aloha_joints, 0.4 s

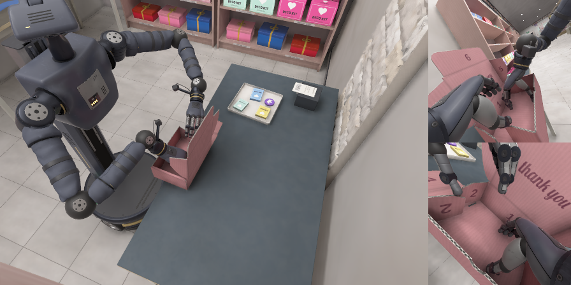R joints 51 33 -73 118 26 -78 68, 478 -32 17, 0 11 -99, 98 21 2, 78, tips 14 -1 125, 21 91 126, 4 93 125, -13 95 122, -28 95 107. L joints 65 58 -83 109 142 -24 -63, 477 71 113, 4 -60 -80, -36 74 -57, 62, tips 16 -9 125, 20 -86 125, 4 -86 125, -12 -87 121, -26 -84 110. Torso joints 640. Base. Camera 834 -561 987, -21 57 -80, 93 36 1
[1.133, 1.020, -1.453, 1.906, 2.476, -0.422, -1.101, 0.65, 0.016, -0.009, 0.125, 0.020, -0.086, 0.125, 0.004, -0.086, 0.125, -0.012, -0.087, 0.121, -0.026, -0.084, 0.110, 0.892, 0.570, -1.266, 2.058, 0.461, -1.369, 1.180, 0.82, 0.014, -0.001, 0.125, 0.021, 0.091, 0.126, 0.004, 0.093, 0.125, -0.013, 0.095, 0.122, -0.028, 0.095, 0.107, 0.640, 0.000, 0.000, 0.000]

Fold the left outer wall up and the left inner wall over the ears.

[0.891, 1.097, -1.171, 1.963, 2.490, -0.411, -1.225, 0.66, 0.015, -0.008, 0.125, 0.020, -0.087, 0.125, 0.004, -0.086, 0.125, -0.012, -0.086, 0.121, -0.027, -0.089, 0.110, 0.869, 0.577, -1.279, 2.044, 0.434, -1.337, 1.185, 0.67, 0.015, 0.003, 0.125, 0.021, 0.093, 0.126, 0.005, 0.094, 0.125, -0.013, 0.095, 0.122, -0.028, 0.095, 0.107, 0.641, 0.000, 0.000, 0.000]
